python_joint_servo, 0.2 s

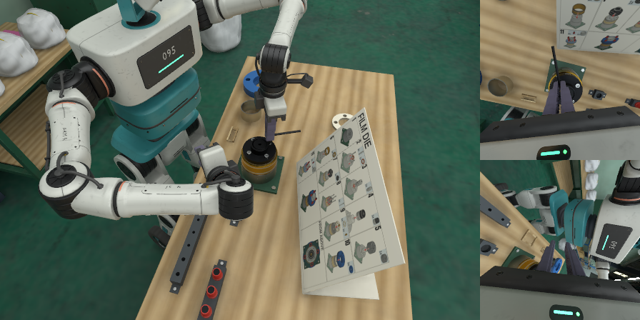R joints 93 38 -94 74 -30 111 -14, 369 -150 232, -75 43 -50, -44 25 87, 26. L joints 110 22 -103 97 -72 83 -65, 441 64 162, 0 0 -100, 68 -73 0, 5. Torso joints 387. Base. Camera 734 -472 824, -37 49 -79, 82 58 -3
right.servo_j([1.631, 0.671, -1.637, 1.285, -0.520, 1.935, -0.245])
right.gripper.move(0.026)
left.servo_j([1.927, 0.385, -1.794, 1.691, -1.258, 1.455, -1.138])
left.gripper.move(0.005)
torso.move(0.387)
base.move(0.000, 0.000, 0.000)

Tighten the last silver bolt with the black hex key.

left.servo_j([1.886, 0.397, -1.747, 1.695, -1.286, 1.490, -1.617])
left.gripper.move(0.000)
